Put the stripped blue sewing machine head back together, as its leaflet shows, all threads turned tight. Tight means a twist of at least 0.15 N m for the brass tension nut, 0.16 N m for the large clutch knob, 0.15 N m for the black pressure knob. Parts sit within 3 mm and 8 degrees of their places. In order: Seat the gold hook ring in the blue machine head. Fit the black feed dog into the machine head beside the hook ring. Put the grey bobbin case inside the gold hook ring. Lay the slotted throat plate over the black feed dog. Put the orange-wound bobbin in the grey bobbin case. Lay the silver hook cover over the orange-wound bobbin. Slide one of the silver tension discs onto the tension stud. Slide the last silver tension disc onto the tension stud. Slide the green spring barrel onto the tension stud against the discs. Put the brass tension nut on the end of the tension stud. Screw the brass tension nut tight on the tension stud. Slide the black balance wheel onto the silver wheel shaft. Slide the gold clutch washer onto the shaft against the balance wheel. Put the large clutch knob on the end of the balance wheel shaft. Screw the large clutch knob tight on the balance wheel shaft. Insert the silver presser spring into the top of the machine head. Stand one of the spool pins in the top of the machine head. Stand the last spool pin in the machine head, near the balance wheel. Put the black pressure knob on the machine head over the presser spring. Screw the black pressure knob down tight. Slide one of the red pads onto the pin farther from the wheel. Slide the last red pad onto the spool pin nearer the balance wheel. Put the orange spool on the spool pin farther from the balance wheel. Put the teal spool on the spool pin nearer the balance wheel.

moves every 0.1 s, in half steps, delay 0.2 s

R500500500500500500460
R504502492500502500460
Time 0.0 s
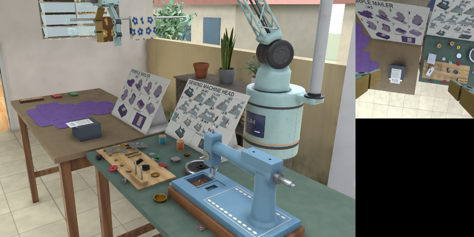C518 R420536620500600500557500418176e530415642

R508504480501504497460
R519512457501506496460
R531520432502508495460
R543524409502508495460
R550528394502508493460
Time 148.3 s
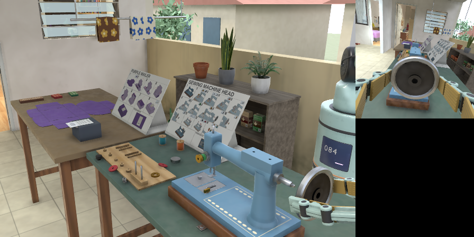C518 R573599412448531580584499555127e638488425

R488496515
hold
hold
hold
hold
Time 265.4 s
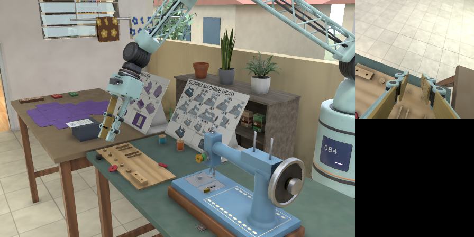C518 R423620558465586463427499568037e540464580

R463556528491506510500
R479540514493506509500
R489528506
R497512499
hold
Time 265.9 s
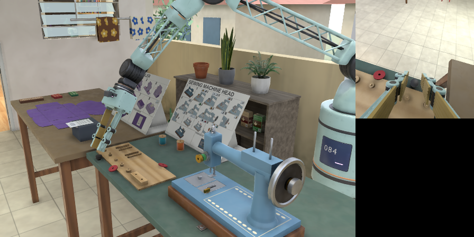C518 R413634567460582458429501571037e531481590

hold
hold
R497512499
R497522497
R497530497
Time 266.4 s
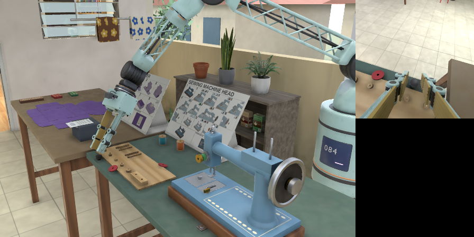C518 R413635567459581459430500571037e530482590

R497528499
R501526502
R501522502
R500512500
hold
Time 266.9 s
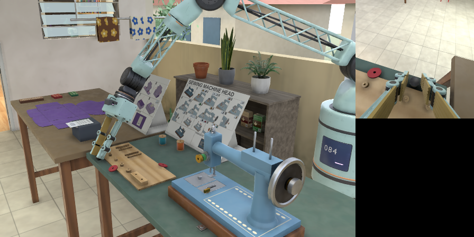C518 R413642567459581459430501571037e528487590

R500500500501500502500
hold
hold
R500500500500500500475
hold
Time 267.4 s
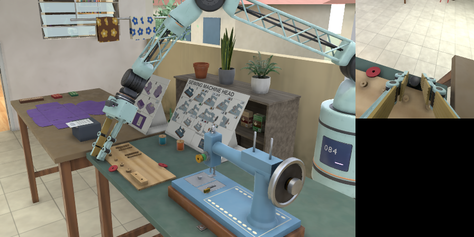C518 R412643567458581459430500571037e528488590

hold
hold
hold
hold
R500496500
R500482500
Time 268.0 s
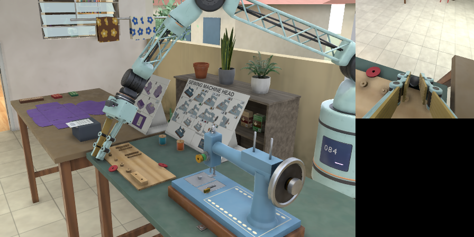C518 R412643567458581459430500571026e528488590

R502462499503498501500
R505444496513482506500
R510434492527462510500
R522432484536446513500
R534436476543438515500
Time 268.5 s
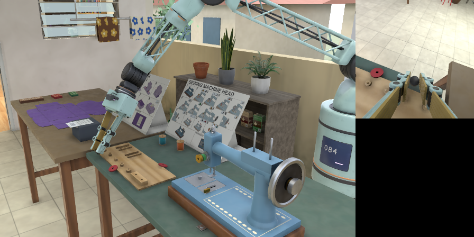C518 R413634566458582460424493565026e530483589

R543440466545434514500
R550442461544432512500
R555442458544430510500
R557444457543428508500
R560446454543428508500
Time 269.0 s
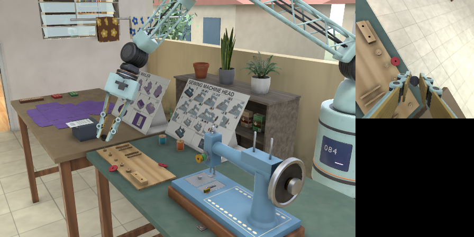C518 R423617559465589471407465505026e539465579

R562446453542428506500
R565448450542428506500
R565450450542428505500
R567452449539428503500
R567450449539428503500
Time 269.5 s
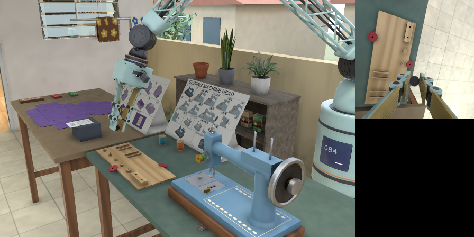C518 R440603547470594485431467436026e552447565

R566452447539426503500
R566454447539426503500
R568458447539426501500
R569458449539426501500
R567458449539426501500
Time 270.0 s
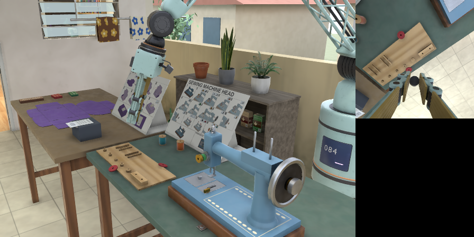C518 R455592535470595497483491402026e568432552

R567458449536428500500
R566462447536428500500
R566464447536426500500
R566464447536426500500
R567466449536426500500
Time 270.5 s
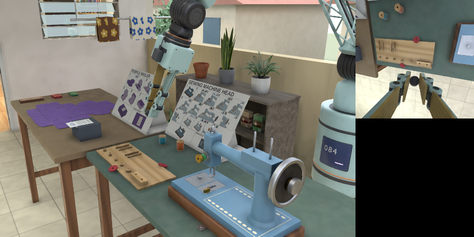C518 R475580521464593507553527420026e585421541

R565468450536426500500
R563470451536426500500
R564474452534428501500
R564476452535428503500
R562478453535428503500
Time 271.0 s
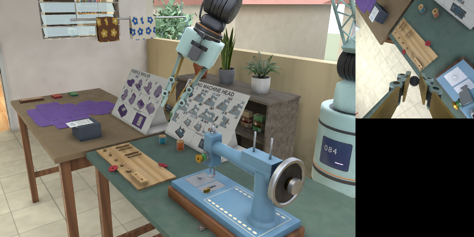C518 R492571507455589510587546484026e602412535

R560480454537428502500
R559482456537428502500
R557488457536430500500
R553492458537430502500
R550498461537428502500
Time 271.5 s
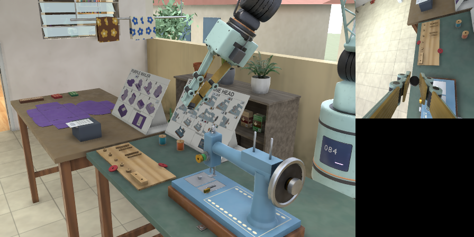C518 R507566496446584507575544549026e617405532

R547504465537428502500
R542508468537432502500
R532518476534438501500
R524526483532446500500
R514530491523460498500
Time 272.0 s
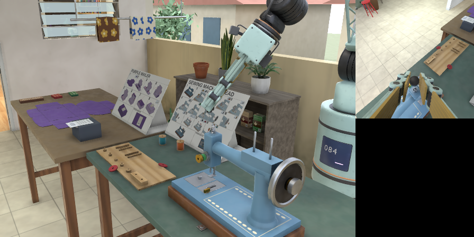C518 R521566486440580498519516597026e626403531

R505530496515476499500
R500528500506488500500
R500524500500496500500
hold
R500504500
